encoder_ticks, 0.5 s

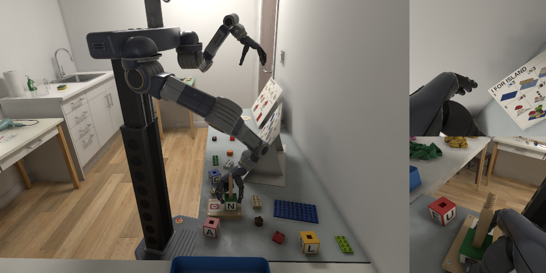R joints 7 67 -127 59 97 -91 -127, 363 -184 53, 11 -44 -89, -97 -24 0, 50, tips 15 15 124, 24 80 125, 6 80 125, -11 43 56, -22 42 51. L joints 93 80 -43 113 88 -101 13, 355 401 481, 0 0 -100, -100 0 0, 96, tips 15 12 123, 21 -106 124, 4 -106 125, -13 -107 122, -28 -104 102. Torso joints 679. Base. Camera 528 -924 688, -30 86 -42, 95 30 -6
2123,2809,607,2719,3156,1012,598,50,15,15,124,24,80,125,6,80,125,-11,43,56,-22,42,51,3110,2957,1558,3329,3050,895,2197,96,15,12,123,21,-106,124,4,-106,125,-13,-107,122,-28,-104,102,679,0,0,2048

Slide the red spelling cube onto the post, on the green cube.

2123,2810,607,2720,3156,1012,598,60,15,9,124,24,84,125,6,84,125,-10,41,64,-22,40,58,3110,2956,1558,3329,3050,895,2197,96,15,12,123,21,-106,124,4,-106,125,-13,-107,122,-28,-104,102,679,0,0,2048
